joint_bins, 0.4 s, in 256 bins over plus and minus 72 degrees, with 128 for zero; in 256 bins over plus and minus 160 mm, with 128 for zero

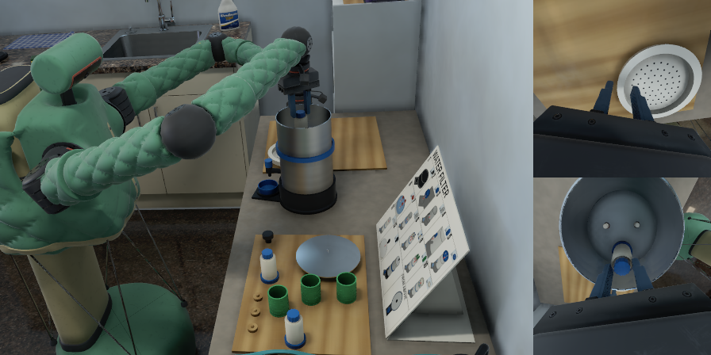R joints 119 23 -98 93 -64 92 -49, 746 34 284, 0 0 -100, -88 -47 0, 35. L joints 101 58 -97 111 -85 90 -152, 728 316 70, 0 0 -100, -42 -91 0, 32. Torso joints 473. Base. Camera 832 -1430 984, -12 84 -53, 99 9 -8

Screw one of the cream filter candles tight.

125 128 132 128 125 131 102 39 128 128 128 128 128 128 128 74 128 128 128 128
